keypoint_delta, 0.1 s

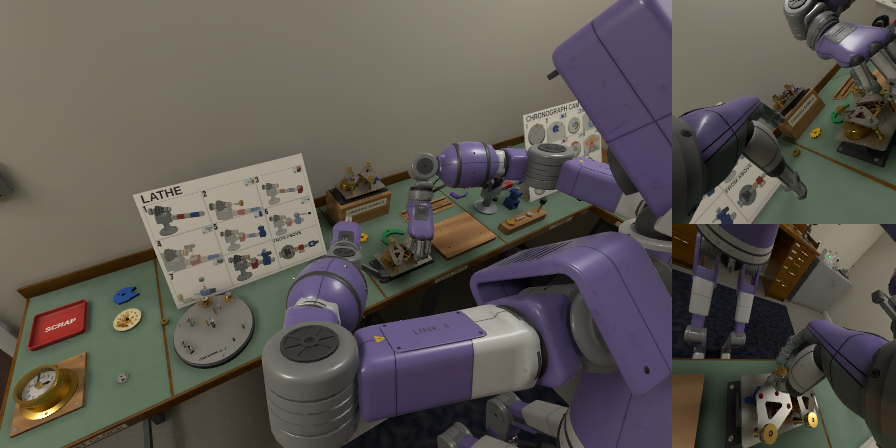R 226 637 604, 0 100 -1, -10 -1 -100, 21, tips 15 29 124, 24 64 125, 6 65 126, -10 41 65. L 36 593 572, -1 89 45, -9 45 -89, 96, tips 15 12 123, 24 -105 124, 6 -106 125, -10 -40 66. Base. Camera 713, 0 67 74, 100 0 0

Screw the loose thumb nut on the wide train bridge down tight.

R499500499483500495518500509t500500500i500499500m500499500r500500500 L500500500500500500500500500t500500500i500500500m499500500r500500500
